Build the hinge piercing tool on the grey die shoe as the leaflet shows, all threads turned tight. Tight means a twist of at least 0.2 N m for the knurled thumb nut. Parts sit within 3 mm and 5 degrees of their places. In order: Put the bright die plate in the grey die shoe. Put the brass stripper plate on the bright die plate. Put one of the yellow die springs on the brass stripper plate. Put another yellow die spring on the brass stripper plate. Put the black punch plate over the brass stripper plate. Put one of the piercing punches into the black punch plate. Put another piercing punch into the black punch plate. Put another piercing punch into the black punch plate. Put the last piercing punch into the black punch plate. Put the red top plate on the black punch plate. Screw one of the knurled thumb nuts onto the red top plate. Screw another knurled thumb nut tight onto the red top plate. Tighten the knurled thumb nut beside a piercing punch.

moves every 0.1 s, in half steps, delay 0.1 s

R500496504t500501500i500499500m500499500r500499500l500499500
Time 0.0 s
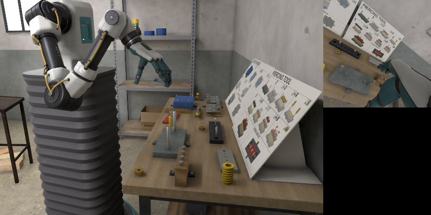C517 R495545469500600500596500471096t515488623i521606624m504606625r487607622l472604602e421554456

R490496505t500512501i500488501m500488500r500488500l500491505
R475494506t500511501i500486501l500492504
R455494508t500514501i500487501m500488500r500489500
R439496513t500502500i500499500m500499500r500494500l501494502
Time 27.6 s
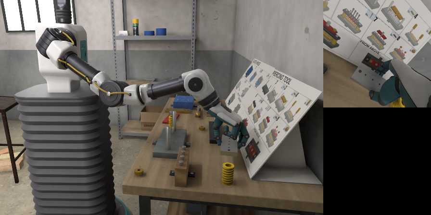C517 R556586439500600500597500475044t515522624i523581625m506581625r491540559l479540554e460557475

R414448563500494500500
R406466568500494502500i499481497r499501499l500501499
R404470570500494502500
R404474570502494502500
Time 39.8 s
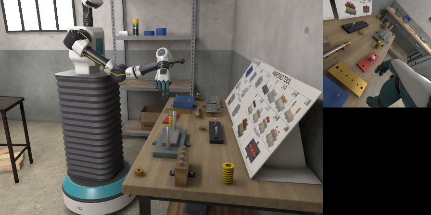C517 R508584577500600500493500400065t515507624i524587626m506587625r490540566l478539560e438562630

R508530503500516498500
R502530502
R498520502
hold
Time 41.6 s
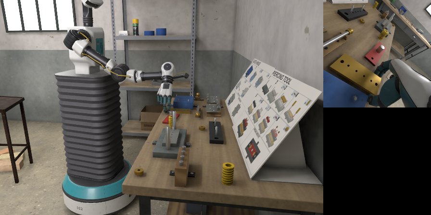C517 R510602577500600499483499401055t515512624i524582626m506582625r490540567l479539560e439561630

Rt500504500i500495500m500495500
Rt500500499i500499500m500499500
Rt500508499i499495499m500496499r500500498l500500499
Rt501518497i499492498m500493498r500500497l500500497
Rt502524496i499488498m500490497l501500497
R492496505r500500497
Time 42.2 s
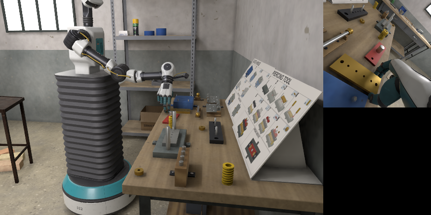C517 R510602577500600499483499401046t515516624i524577625m506577625r490540565l479539559e439561630

R479496506t502523495i499487498m499488497r500500497l501501497
R467496507r500500497
R459496508r500500497l500500498
R461496509r500500497l500500498
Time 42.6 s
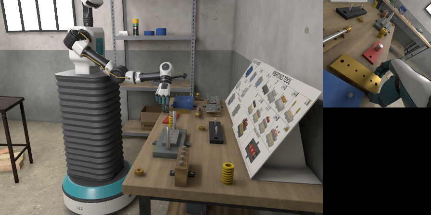C517 R507602578500600500483500401045t516517624i524577625m506577625r490540561l479540555e436564631

R465496509
R475496506t500523495r500501497l500501498
R486496505
hold
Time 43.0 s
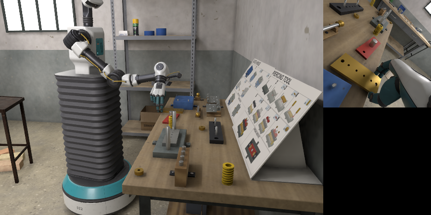C517 R500602579500600500483500401045t516517624i524577625m506577625r491540558l479540553e431570634

Rr499501499l500501499
hold
Rt500517497i499490499m500491498
Rt500506500i500497500m500497500r501500500
Rt500499500i500501500m500501500l500499501
Rt500497500i500503500m500503500
Rt500495500i500505500m500505500
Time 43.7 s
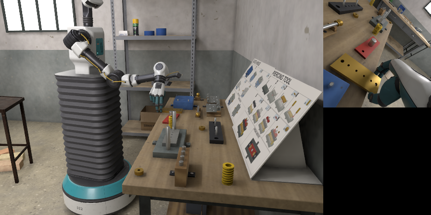C517 R500602579500600500483499401048t516516625i524578626m506578625r491541557l478541552e431571634

Rt500494500i500506500m500506500r499500503l501499503
Ri500503500m500503500r499499504l501499504
Rt500498500r499499507l500499503
hold
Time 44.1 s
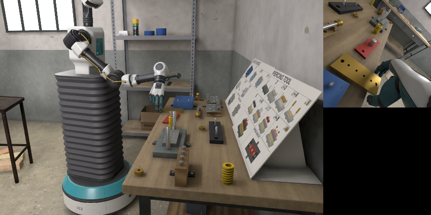C517 R500602579500600499483499401059t516510625i524584626m506584625r490541559l479540555e431571634

Rr500500504l500500502
R500494502
R510494499500502500500r500500502
R520496498l500500502
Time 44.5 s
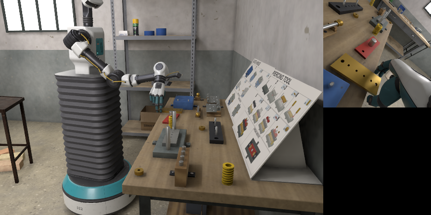C517 R500602579500600499483499401059t515510625i524584626m506583625r490540565l478539557e431571634

R528496496
R532498497
R535496495l501500501
R535496495500502500500
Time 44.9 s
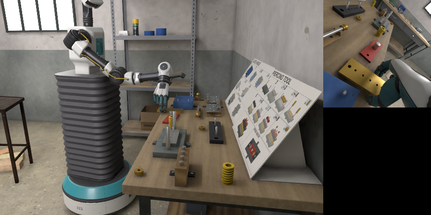C517 R506602578499600500483500402059t515510625i524584626m506583625r490540566l478539559e435565632

R530496497
R524496498
R514496501
hold
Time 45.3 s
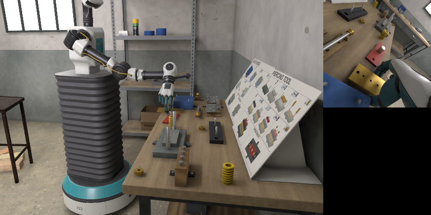C517 R512602577499600500481500402059t515510625i524584626m506583625r490540566l479539560e441557629

hold
R498496502
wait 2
Rt500505500i500495500m500495500
hold
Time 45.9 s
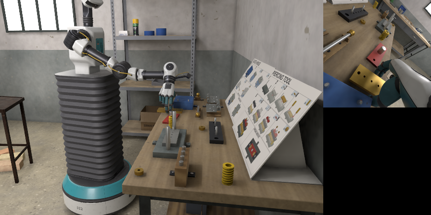C517 R513602577499600500482500402059t515510625i524583626m506583625r490540566l479539560e441557629

Ri500495500m500495500
Rt499504500i500495500m500495500
Rt499504500i500495500m500495500
Rt500499500i500499500m500500499
Rt501513498i499494499m500494498r500500499l500500499
Rt502527494i499487497m500487496r500500497l500500497
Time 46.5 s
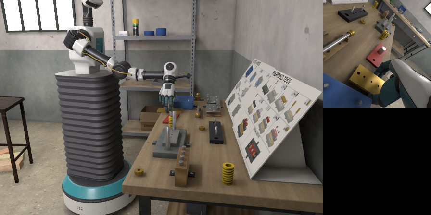C517 R513602577499600500482500402048t515514625i524577626m506577626r490540566l479539560e441557629

R500494504t503537489i498481496m500482495
R500482504r500500497l501500497
R500466504t503537488i498480495m499481494r500500497l501501498
R500440502l501501498
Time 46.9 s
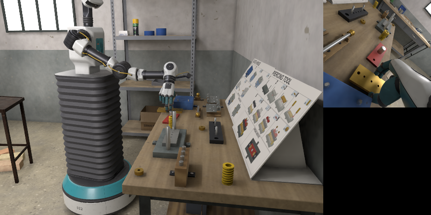C517 R513601577499600500482500402044t515517624i524576625m507576625r490540563l479539556e441556629

R498422502r500500497l500500498
R498410502
R498416502r500501497l500500498
R500432502
